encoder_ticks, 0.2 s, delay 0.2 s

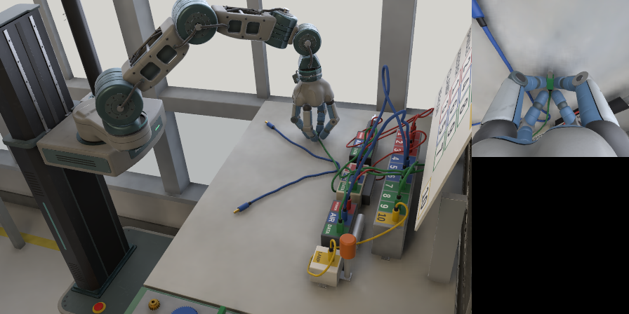R joints 25 -62 48 70 20 60 24, 641 168 882, 11 -13 -99, 99 -7 12, 19, tips 0 -21 157, 20 0 156, 0 17 156, -18 0 156. Torso joints 579. Base. Camera 938 -900 1634, -37 72 -59, 92 38 -12
2331,1342,2590,2849,2274,2730,2321,19,0,-21,157,20,0,156,0,17,156,-18,0,156,579,0,0,2048

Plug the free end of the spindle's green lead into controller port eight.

2387,1272,2531,2934,2249,2690,2253,17,0,-21,156,18,0,155,0,16,156,-17,0,155,579,0,0,2048
